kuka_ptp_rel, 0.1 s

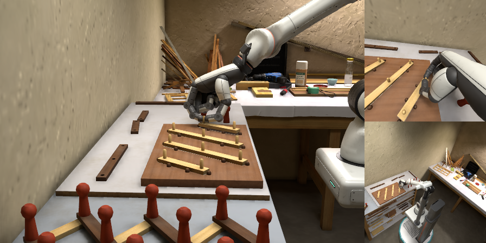R joints 5 -14 137 23 18 -4, 549 30 43, 16 36 -92, 93 -38 1, 0, tips 25 54 154, 26 78 156, 9 64 89, -14 61 79, -31 59 72. Torso joints 401. Base. Camera 543 1243 363, 5 -97 -25, -100 -5 -1

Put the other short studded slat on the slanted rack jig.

PTP_REL {A1 0.03, A2 0.10, A3 0.36, A4 1.00, A5 -0.46, A6 -0.82}
